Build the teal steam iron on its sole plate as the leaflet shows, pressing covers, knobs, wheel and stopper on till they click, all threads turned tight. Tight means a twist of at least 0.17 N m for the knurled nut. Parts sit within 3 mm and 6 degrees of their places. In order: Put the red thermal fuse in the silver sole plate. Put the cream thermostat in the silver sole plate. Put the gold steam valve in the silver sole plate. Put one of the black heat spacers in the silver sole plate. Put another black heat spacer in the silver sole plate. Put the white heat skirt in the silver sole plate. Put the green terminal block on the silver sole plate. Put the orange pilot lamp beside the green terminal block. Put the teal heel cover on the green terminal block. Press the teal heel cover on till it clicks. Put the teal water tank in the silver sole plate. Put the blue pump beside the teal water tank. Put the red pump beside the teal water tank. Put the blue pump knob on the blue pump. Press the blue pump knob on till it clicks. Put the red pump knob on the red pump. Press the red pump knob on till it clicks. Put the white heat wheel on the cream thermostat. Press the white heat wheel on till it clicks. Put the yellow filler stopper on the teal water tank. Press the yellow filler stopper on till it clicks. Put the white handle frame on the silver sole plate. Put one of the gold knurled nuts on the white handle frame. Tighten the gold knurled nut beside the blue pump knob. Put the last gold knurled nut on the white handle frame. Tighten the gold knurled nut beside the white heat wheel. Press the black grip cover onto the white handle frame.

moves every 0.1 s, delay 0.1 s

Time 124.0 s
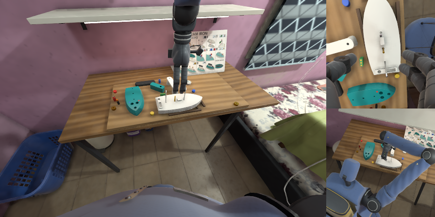C548 R516576364501600500486500401083t500443676i515549678m485546678e615463325 E503548

R488499513500535500500t500509500i500488500m500488500e490507512
R488499512501535500500t500512500i500488500m500489500
R488499511501534500500t500512500i500495500m500495500e487499506
R488499511500532500500t500512500i500494500m500496500e484492500
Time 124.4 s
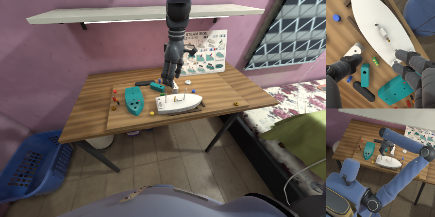C548 R512576369501600500439501421056t500456676i515536678m485534678e610464328 E503548

R488499511500531500500t500503500i500498500m500499500e486496503
R489499510501531500500t500507498i500491498m500492498e491505509
R490499511501531500500t500503500i500498500m500499500e493508511
R490499511501530500500t500504500e493509511
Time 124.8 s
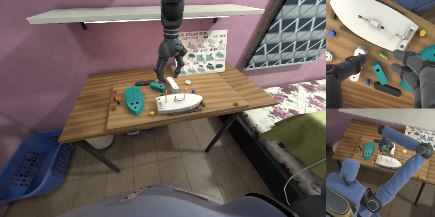C548 R508576374502600500413501451045t500463676i515531678m485530677e605462330 E503548

R489499510500530500500t500504500i500498500m500498500e492509511
R489499510500530500500t500514496i500489497m500489497e489499505
R489502510500529500500t500501501i500501500m500501500e486494501
R489508509501528500500m500505501e489502506
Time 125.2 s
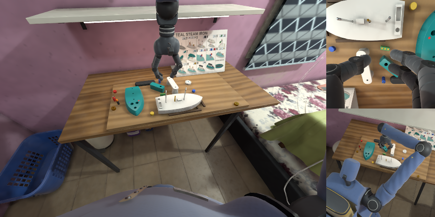C548 R503577379501600499400501499030t500473674i515525677m485525676e599463333 E503548

R491518508501526500500e494514514
R494527507501518500500e498520518
R497533503500509500500t500499500e500522518
R498531500e501520515
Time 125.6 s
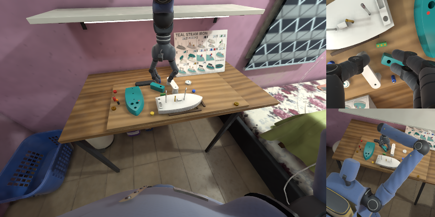C548 R501588382502600499403502526042t500467677i515532678m485532678e596470339 E503548

R499525499e502516511
R499518498501500500500e502512508
R499511498e502508505
R499505499
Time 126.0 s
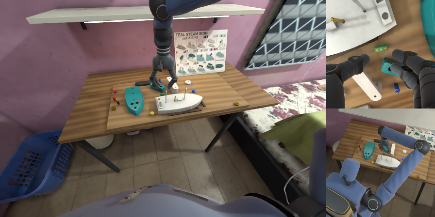C548 R501596382502600500404502527043t500467677i515532678m485532678e596474343 E503548

hold
hold
hold
R499506498
R499514498500500501500
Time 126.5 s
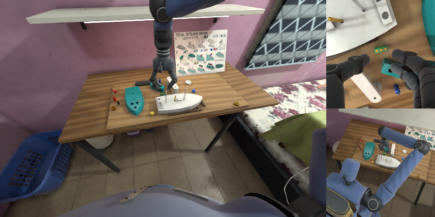C548 R501597382502600500404502527043t500467677i515532678m485532678e596474343 E503548

R499519498
R500518499
R499516498
R499512499e499507505
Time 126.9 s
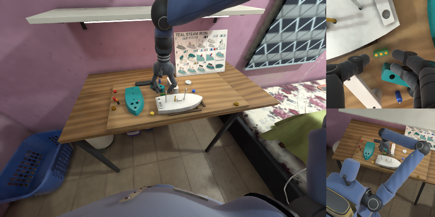C548 R501604381501600499404501527043t500467677i515532678m485532678e597479346 E503548

R499506499
hold
hold
Rt500505500i500496500m500496500
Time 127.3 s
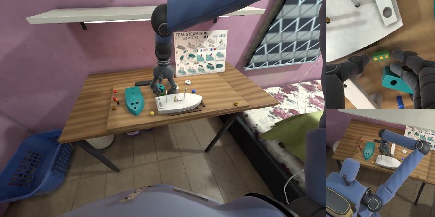C548 R501608381501600500404501527043t500467677i515532678m485532678e597481347 E503548

Rt500508500i500493500m500493500
Rt500504499i500497499m500497499
Rt500503500i500498500m500498500
Rt500505500i500495500m500495500
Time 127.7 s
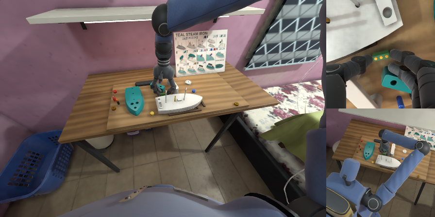C548 R501608381501600500404501527032t500473676i515527678m485527678e597481347 E503548

Rt500504500i500496500m500496500
Rt500499500i500501500m500495500
Rt500503499i500498499m500499500
Rt500507498i500495499m500498499
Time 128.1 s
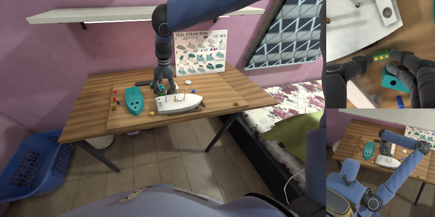C548 R501608381501600500404501527028t500474677i515527678m485522678e597481347 E503548

Rt500511497i500492498m500496498
Ri500491498m500496498
R499497499i500489497m500496499
R499495499
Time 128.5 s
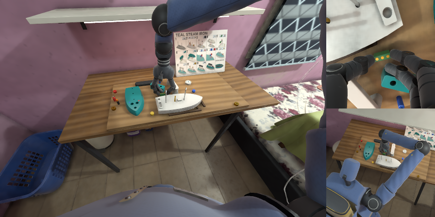C548 R501608381501600500404501527023t500478676i515527678m485519676e597481347 E503548

R499489499i500488497
R499486499t500508497m500499500
R499489499
hold
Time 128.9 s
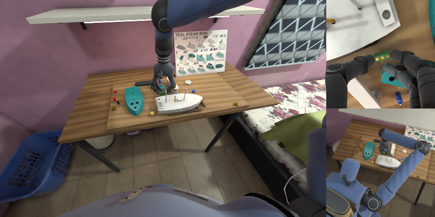C548 R501603381500600500404500527022t500478676i515527678m485517676e597479345 E503548

hold
R499499500
hold
hold
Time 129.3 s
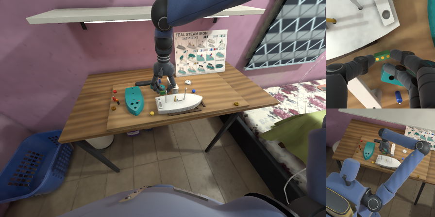C548 R501603381501600500404501527022t500478676i515527679m485517676e597479345 E503548

R499487497500497500500
R498476494500492500500e501486490
R497474486500478500500e499480486
R495480478499464500500e497480487
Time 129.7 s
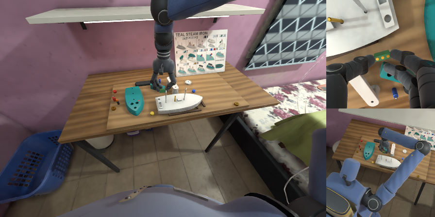C548 R500596379500600500401500512022t500478676i515527679m485517676e597473341 E503548

R494487473498457500500e497484489
R493493473498456500500e496486491
R494497473499456500500e496488492
R494496473499456501500e497488492
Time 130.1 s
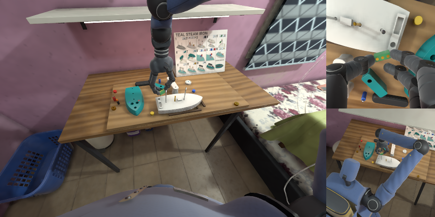C548 R498593368501600498413500450022t500478676i515527679m485517676e595466337 E503548

R494496473498455501500e497489492
R494495473498456501500e496489492
R494497475498459501500e497491493
R494499478498464502500e497493495
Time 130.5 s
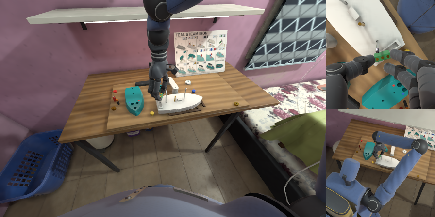C548 R496592358501600496454497411022t500478676i515527679m485517676e594462334 E503548

R496504483498474501500e498498499
R497507490499484501500
R498505495500492500500
R499501498
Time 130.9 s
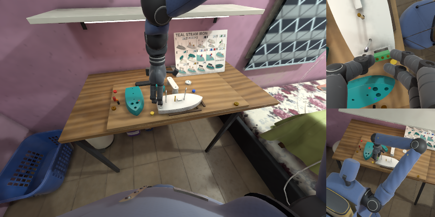C548 R495594353501600495486495401022t500478676i515527679m485517676e592460333 E503548

R499499499500500500500t500507498i500487496
hold
R500499499
hold
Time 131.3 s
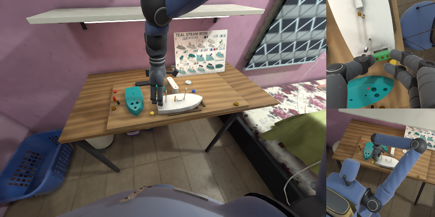C548 R495594352501600495487495401022t500478676i515527678m485517676e592460333 E503548

hold
R500499499
hold
hold
hold
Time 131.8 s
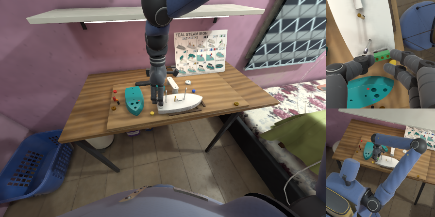C548 R495594352501600495487495401022t500478676i515527678m485517676e592460333 E503548

R498504500500500501500
R498508500499499501500
R499510500499499501500
R499508500
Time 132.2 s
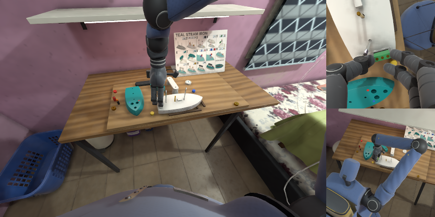C548 R495596353500600494488494401022t500478676i515527678m485517676e593461334 E503548

R499504499
hold
hold
hold
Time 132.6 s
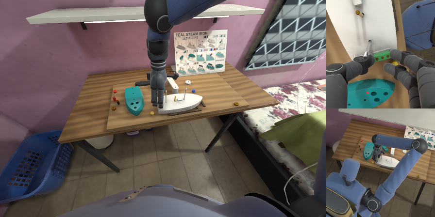C548 R495598353500600494488494401022t500478676i515527678m485517676e593463336 E503548

hold
R498499500
hold
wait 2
Rt500504499i500493498
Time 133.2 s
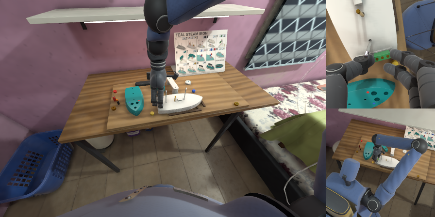C548 R495598353500600494488494401022t500478676i515527678m485517676e593463336 E503548

Rt500501500i500499500
Rt500499500i500502500m500502500
Rt500497500i500503500m500503500
Rt500496499i500503499m500505500
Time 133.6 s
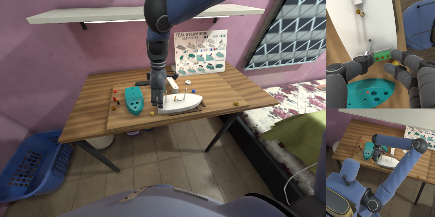C548 R495598353500600494488494401026t500476677i515529679m485518676e593463336 E503548

Rt500494500i500504500m500507501
Ri500501500m500507502
Ri500498500m500506502
Rm500504501
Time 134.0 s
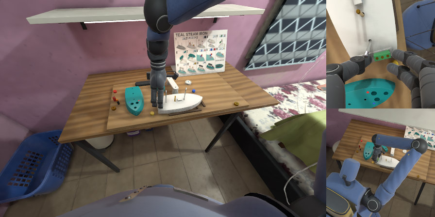C548 R495598353500600494488494401035t500471676i515532678m485525677e593463336 E503548

Rt500499500m500503500
Rm500502500
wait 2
R494489500t500504500i500495500m500496500
R487480501500501500500
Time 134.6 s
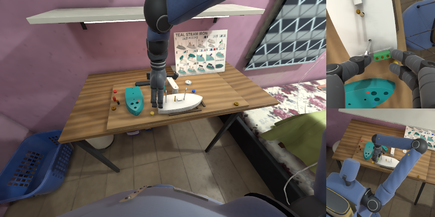C548 R495598353500600494488494401037t500470676i515529678m485529678e593463336 E503548

R474482503501503500500t500504500i500495500m500496500e479491499
R461490506501504499500t500504500i500495500m500496500e464495506
R447495509502504499500t500504500i500495500m500496500e451500512
R439498511502505499500t500501500i500499500m500500501e445504513
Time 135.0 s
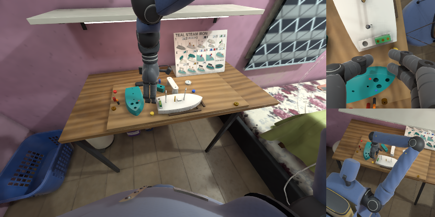C548 R485592355500600495485495401027t500475676i515524678m485524678e583460336 E503548

R436498511502506500500t500508498i500494498m500494499e441505511
R435498510502506500500t500502500i500499500m500498500e442506509
R436497510502505500500t500507498i500494498m500494498e442507507
R438499510502505500500t500498502i500501501m500501501e444509505
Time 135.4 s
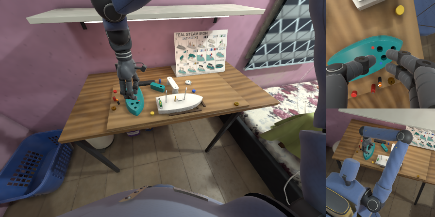C548 R456591360501600497476498403017t500480676i515519678m485520678e552462340 E503548

R446501509502504501500t500498501m500501501e452510503
R458504507502504501500i500503501m500502501
R475509504t500498500
R488514502
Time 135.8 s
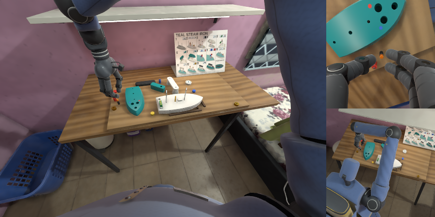C548 R437592364502600499471499404018t500479676i515519678m485520678e538465341 E503548

R496511501
R499503500
R500498499501500500500
hold
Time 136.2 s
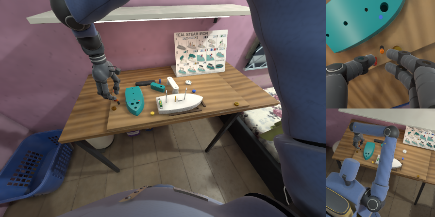C548 R433597365501600499470500405020t500478676i515520678m485520678e534468342 E503548

R500500499
R501506498
R501513497501500500500
R501517498
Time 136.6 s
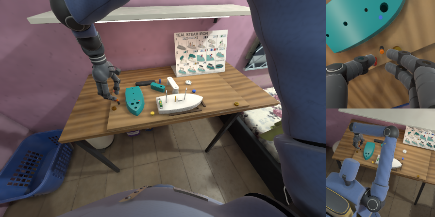C548 R434598365501600500470500405020t500478676i515520678m485520678e534468343 E503548

R500518498
R500516498
R500513498
R500507499
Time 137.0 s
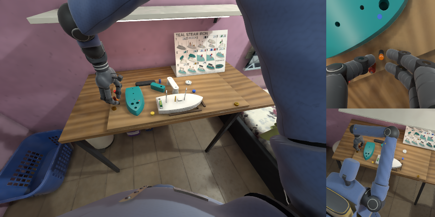C548 R434606364501600501470501405020t500478676i515520678m485520678e533473346 E503548

hold
hold
Rt500504500i500496500m500496500
Rt500505500i500495500m500495500
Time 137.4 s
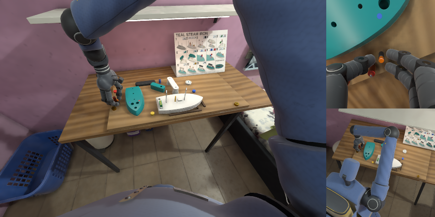C548 R434607364501600501470501405020t500478676i515520678m485520678e533473346 E503548

Ri500495500m500495500
Rt500505500i500495500m500495500
Rt500505500i500495500m500495500
Rt500505500i500495500m500495500
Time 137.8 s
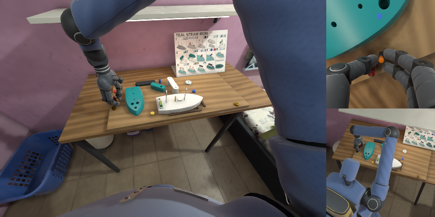C548 R434607364501600501470501405006t500485677i515514678m485513678e533473346 E503548

Rt500499500i500499500m500494500
Rt500501500i500498500m500498500
R500499499t500504499i500496499m500499499
Rt500508497i500494498m500498498
